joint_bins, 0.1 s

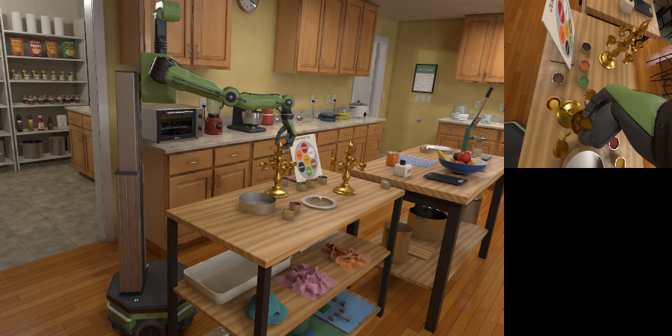R joints 67 1 27 -88 -10, 666 -175 271, -52 -10 -85, 84 11 -53, 27, tips 15 24 124, 24 64 125, 6 67 125, -10 43 56. Torso joints 929. Base. Camera 219 -1988 640, 16 95 -26, 99 -15 5

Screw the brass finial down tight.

125 129 135 124 156 31 128 128 128 128 128 128 128 128 128 128 128 128 128 128 128 128
